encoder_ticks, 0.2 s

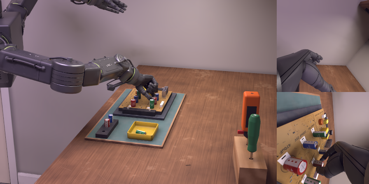R joints 84 40 -96 101 38 -46 6, 622 -101 874, 59 -29 -76, 44 90 0, 6, tips 12 25 104, 13 51 105, 5 37 61, -8 34 54, -18 33 49. L joints 155 54 -134 130 -124 76 -9, 528 240 1156, 83 -33 -45, -34 -94 7, 81, tips 13 10 103, 18 -89 104, 3 -89 105, -11 -90 102, -24 -88 86. Torso joints 634. Camera 402 -1690 1480, 10 94 -34, 99 -10 0
3006,2498,955,3200,2484,1530,2120,6,12,25,104,13,51,105,5,37,61,-8,34,54,-18,33,49,3811,2660,526,3531,642,2908,1946,81,13,10,103,18,-89,104,3,-89,105,-11,-90,102,-24,-88,86,634

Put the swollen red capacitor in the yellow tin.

3008,2498,955,3200,2488,1529,2118,0,15,44,98,16,34,98,5,37,57,-8,34,52,-17,33,47,3811,2660,526,3531,642,2908,1945,81,13,10,103,18,-89,104,3,-89,105,-11,-90,102,-24,-88,86,634
